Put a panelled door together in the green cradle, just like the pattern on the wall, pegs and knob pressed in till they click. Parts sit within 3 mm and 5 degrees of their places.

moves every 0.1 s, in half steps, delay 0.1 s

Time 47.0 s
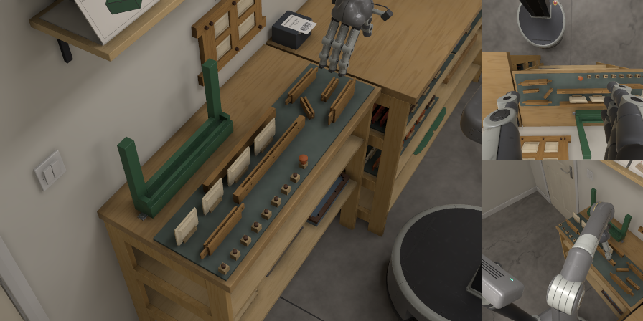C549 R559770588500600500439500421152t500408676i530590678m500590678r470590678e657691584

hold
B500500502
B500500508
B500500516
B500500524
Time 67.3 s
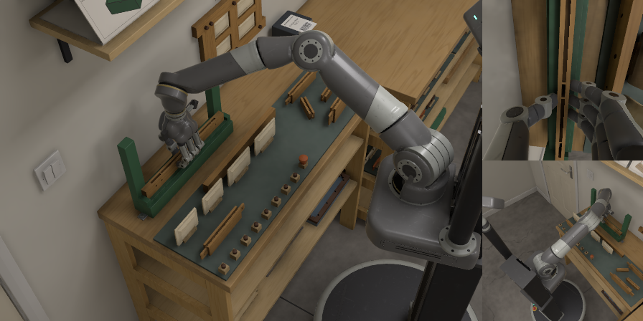C549 R433853571495600504583507444014t500481675i530519678m500519678r470519678e531754566

R500500500
hold
hold
hold
hold
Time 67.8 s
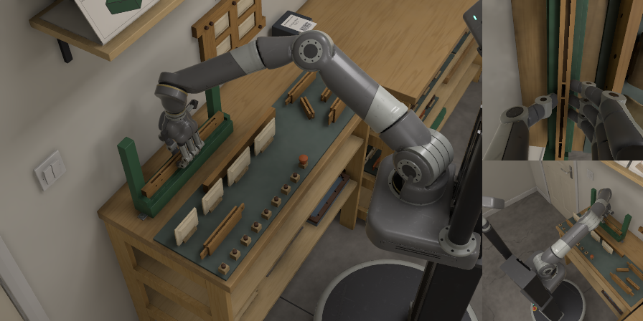C549 R433853571495600504583507444014t500481675i530519678m500519678r470519678e531754566

hold
hold
R500502500
R500504500
R500506500
hold
hold
R500500500500500500500
Rt500517493i500486494m500486494
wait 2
R500498500
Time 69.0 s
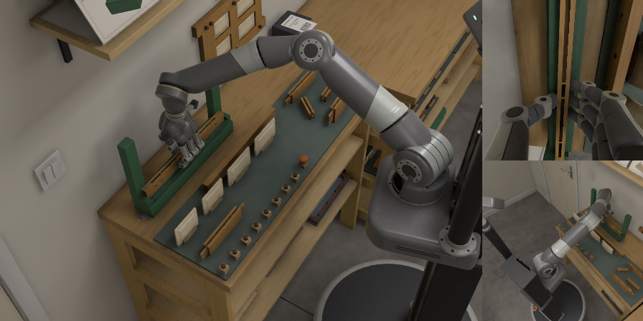C549 R433853571494600504582507444015t500480675i530519678m500519678r470519678e531754566

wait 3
R500500500t500512496i500490497m500491497r500491497
Rt500504499i500497499m500497499r500497499
Rt500499500i500501500m500501500r500501500
Rt500498500i500502500m500502500r500502500
Rt500497500i500503500m500503500r500503500
Rt500496500i500503500m500503500r500503500
hold
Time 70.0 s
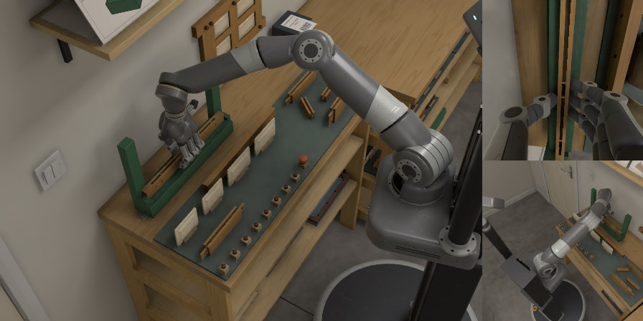C549 R433853571495600505583507444021t500478675i530522678m500522678r470522678e531754566

hold
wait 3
R500496500
R502490500
R506476500498504498500t500499500i500501500
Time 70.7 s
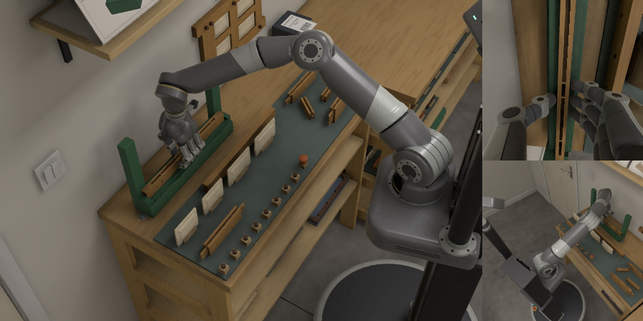C549 R433853571495600504583507444025t500476675i530524678m500524678r470524678e532754566

R512464499498508500500t500498500m500501500r500501500
R524460500498514502500
R536460499498520502500
R548470502496528502500
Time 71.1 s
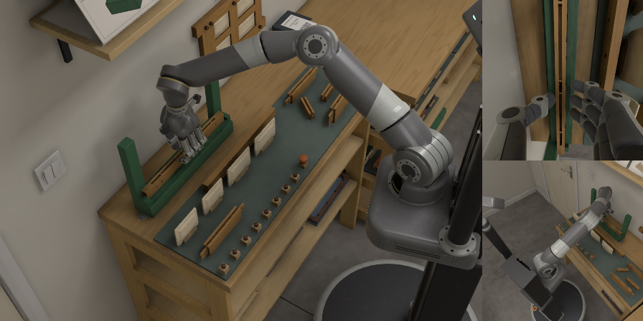C549 R437845571494600504578507437027t500474675i530524678m500524678r470525678e537747566

R556482504494534504500t500499501
R559488513494536504500
R561488517494536502500
R559490521494534502500
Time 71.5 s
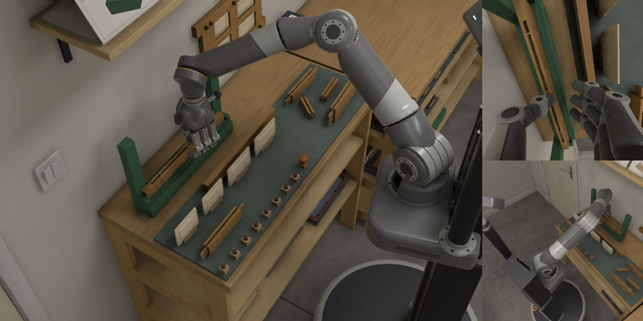C549 R449841573492600502559506419028t500473676i530524678m500525678r470525678e549737567

R556492526494534502500
R556492530492536501500
R556492532492536501500e549480510
R555492536494536502500
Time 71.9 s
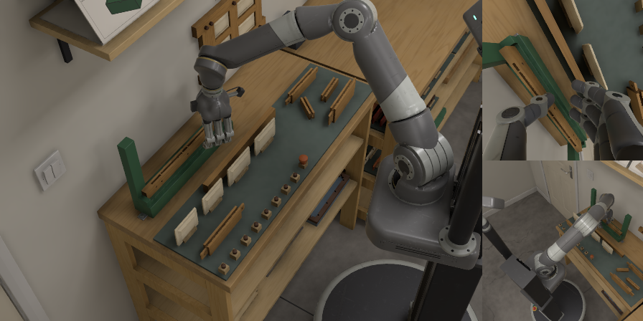C549 R462839579491600499535502406028t500473676i530524678m500525678r470525678e560731569

R553494536492536501500
R551494536492536501500
R551496538492536501500
R551494540492534501500
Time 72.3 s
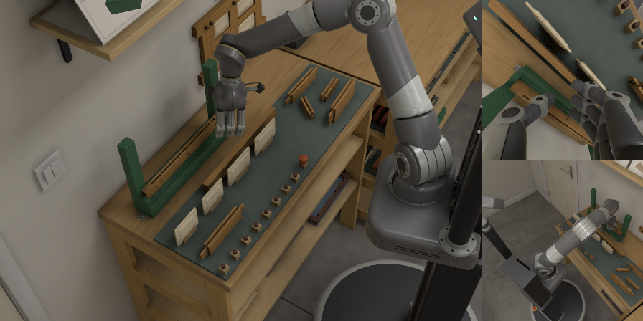C549 R472838586489599497511498401028t500473676i530524678m500525678r470525678e567728569

R551496540492534499500
R551496542492536499500
R549498540492536499500
R549496542492534499500
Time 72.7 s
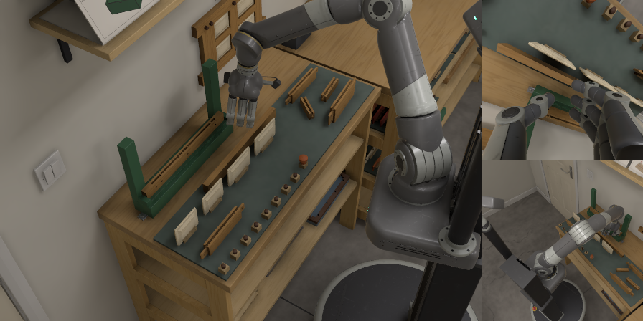C549 R484837596486599494480491402028t500473676i530524678m500525678r470525678e577724569

R549496542492534499500
R549498542492536499500
R547498544492536499500
R547498544490536499500
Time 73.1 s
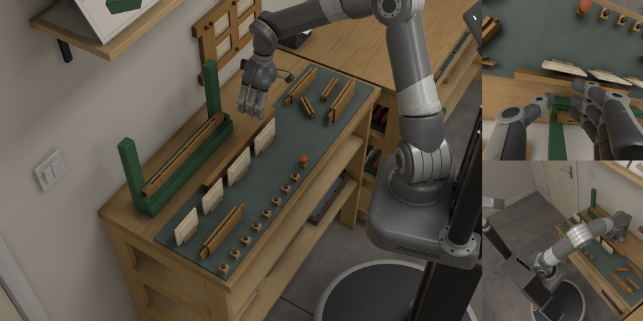C549 R495836606485598492455486412028t500473676i530524678m500525678r470525678e583723569

R547500546490536499500
R547500546492534499500
R545498546492534499500
R545498546490534499500e523508514
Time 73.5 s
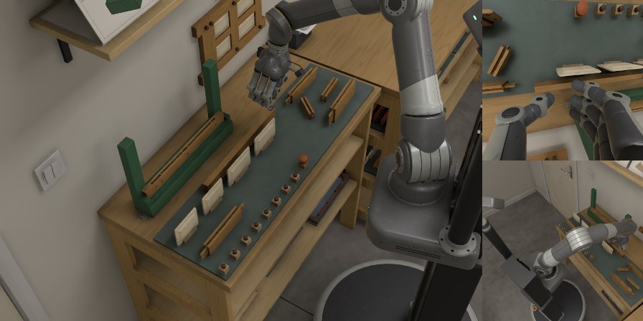C549 R505836616482598490433480428028t500473676i530524678m500525678r470525678e588723570

R545500546490534497500e521510516
R544502548490536497500
R542502547490536497500
R542504547490534497500
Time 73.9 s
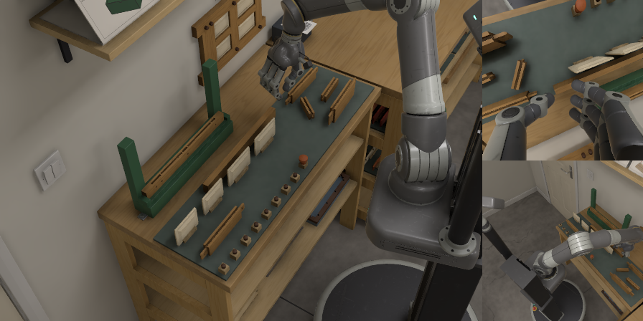C549 R515836626481597487416477451028t500473676i530524678m500525678r470525678e592725574

R544504550490534497500
R542504549490534497500
R540504547490536497500
R540504549490536497500
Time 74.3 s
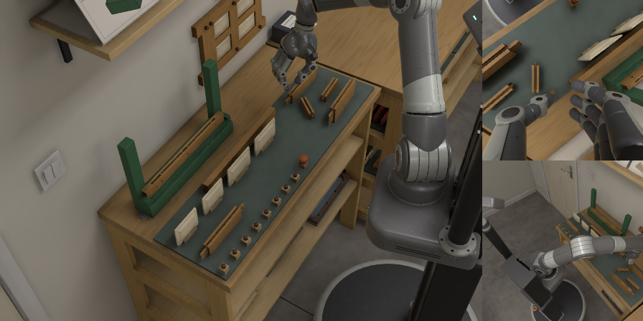C549 R524837637479597485406476477028t500473676i530524678m500525678r470525678e594728577

R540506549488534497500
R538508551488534497500
R536510553488534497500
R534510553490534497500
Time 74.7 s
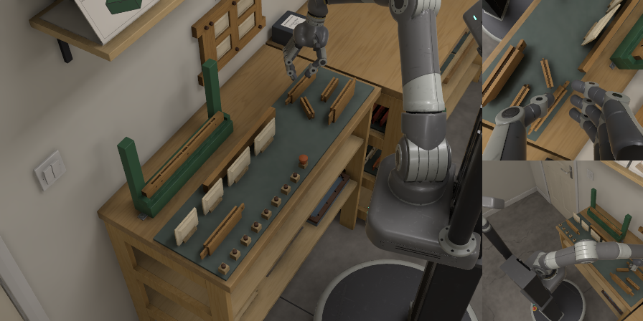C549 R531838647477596482403477501028t500473676i530524678m500525678r470525678e595732582

R534512553490534495500
R530516553488534495500
R522520552488534495500
R516526551488534495500
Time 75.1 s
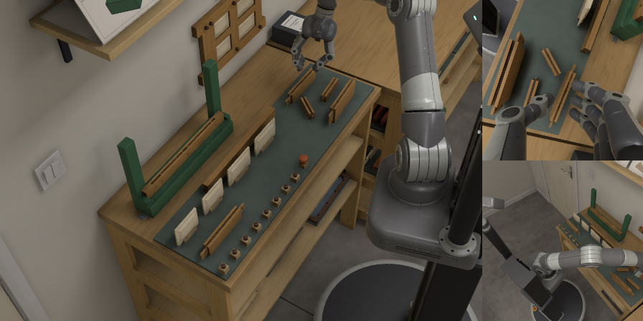C549 R539841660475595480407482532028t500473676i530524678m500525678r470525678e594742590

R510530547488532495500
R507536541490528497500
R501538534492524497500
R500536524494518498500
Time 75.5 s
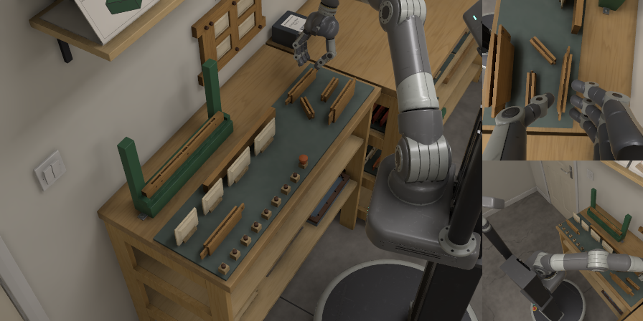C549 R541848670473594477417489554028t500473676i530524678m500525678r470525678e591754598

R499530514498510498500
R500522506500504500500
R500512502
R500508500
